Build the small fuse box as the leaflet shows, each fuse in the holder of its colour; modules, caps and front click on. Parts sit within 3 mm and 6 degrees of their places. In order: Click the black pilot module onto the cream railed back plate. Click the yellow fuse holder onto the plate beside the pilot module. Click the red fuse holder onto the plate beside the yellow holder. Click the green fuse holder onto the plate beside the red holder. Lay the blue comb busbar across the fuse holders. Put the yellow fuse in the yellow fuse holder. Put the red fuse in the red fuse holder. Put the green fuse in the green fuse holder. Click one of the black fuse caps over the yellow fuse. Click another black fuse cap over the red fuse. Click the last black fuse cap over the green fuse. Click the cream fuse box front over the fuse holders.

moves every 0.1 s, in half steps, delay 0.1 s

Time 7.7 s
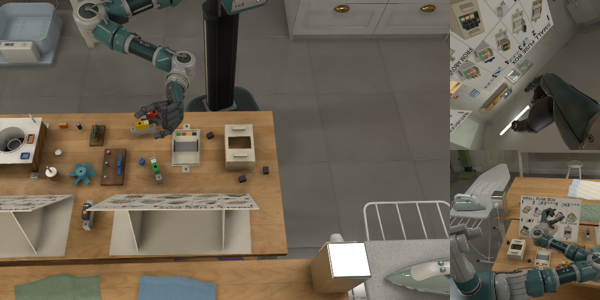C561 R447719388422503437563499422045t515505625i515588626m506544574r490540566l479539560e402710481

R412560475543532426500
R414564481541534425500
R416564485536536425500
R416560489531540427500
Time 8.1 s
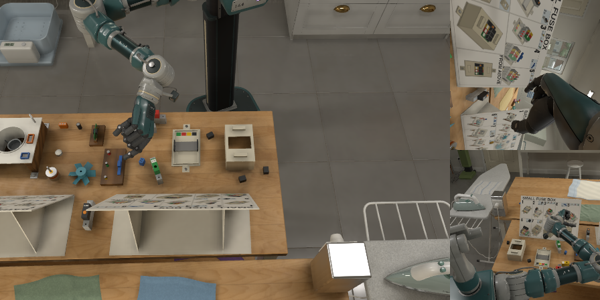C561 R428735383428561467539497408045t515505625i515588626m506544574r490540566l479539560e400706484

R421550491523542434500
R430538492515538442500
R448524493509532453500
R462512496505524465500
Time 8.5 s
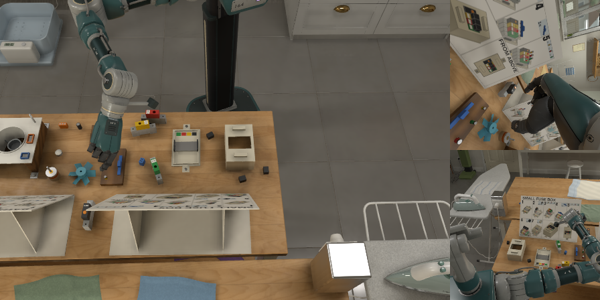C561 R414745382453588493513499401045t515505625i515588626m506544574r490540566l479539560e400705485

R475504497502516480500
R485502500500510489500
R496500502
hold
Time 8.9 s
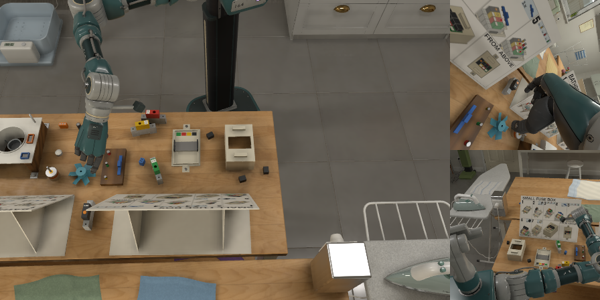C561 R410747381466594499502500400045t515505625i515588626m506544574r490540566l479539560e400705485

hold
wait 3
R502498506
hold
hold
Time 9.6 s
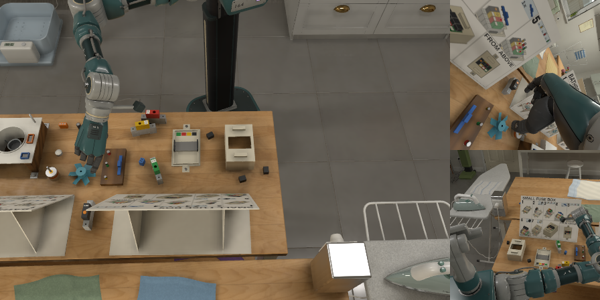C561 R410746381465594499502499400045t515505625i515588626m506544574r490540566l479539560e400705485

hold
R497492493
R494488479
R490502459e518530460
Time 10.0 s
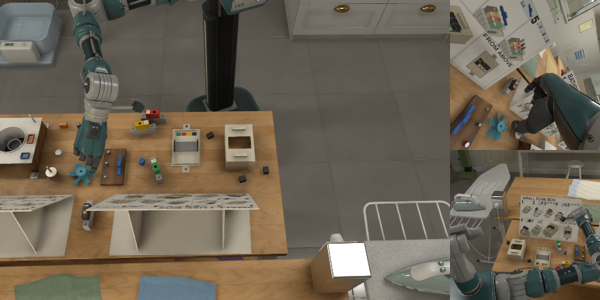C561 R409745379465594499502499400045t515505625i515588626m506544574r490540566l479539560e401707483

R487520441e528534447
R483534427e543544435
R480544424e551548429
R481552432
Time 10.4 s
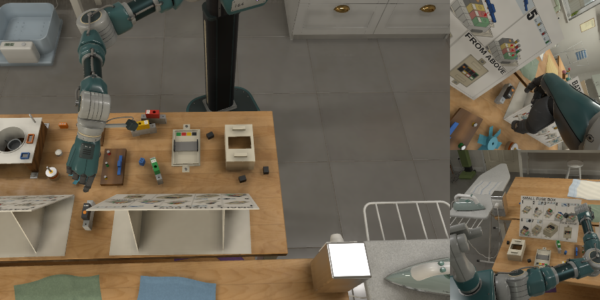C561 R405753364466594500502500400045t515505625i515588626m506544574r490540566l479539560e410716470

R485548441498500501500
R490542459
R491536473
R495524487
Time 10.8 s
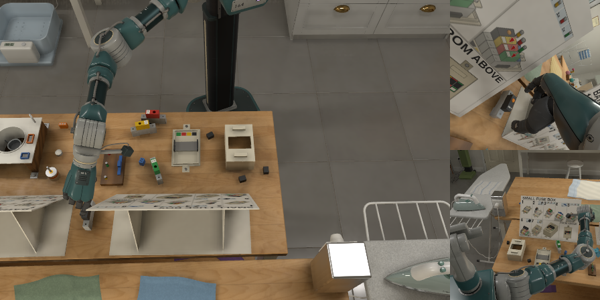C561 R402763354466594500502501400045t515505625i515588626m506544574r490540566l479539560e419721461

R498516496
hold
hold
R503498503
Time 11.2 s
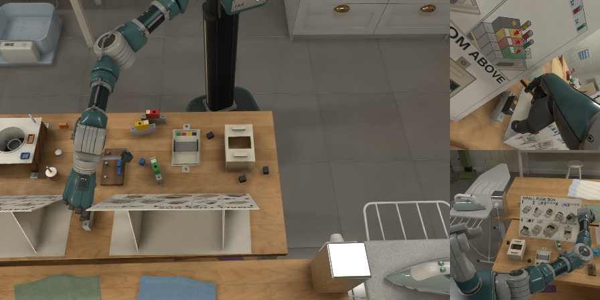C561 R402765353466594499502500400045t515505625i515588626m506544574r490540566l479539560e420722460

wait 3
R496498502500502500500
R493502499
R496512500498502501500
R499522503
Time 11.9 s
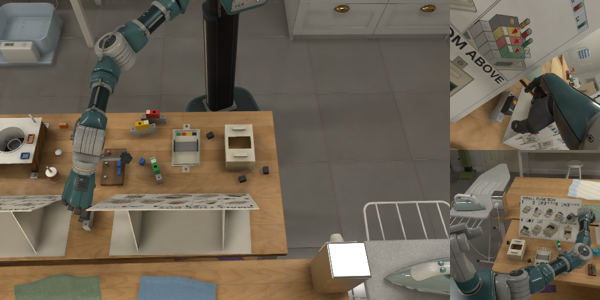C561 R401766352466594500501500400045t515505625i515588626m506544574r490540566l479539560e421722459

R500530504
R502534504
R504532505
R503528503
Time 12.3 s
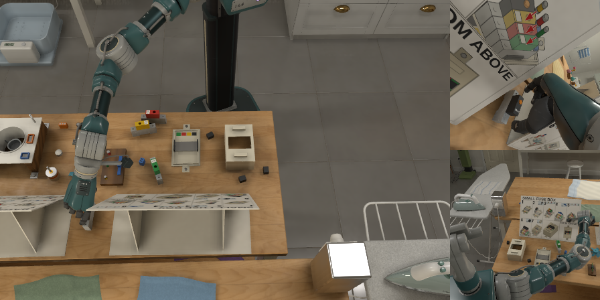C561 R401772352465594499500499400045t515505625i515588626m506544574r490540566l479539560e422724459

R502518504
R502510504
hold
hold
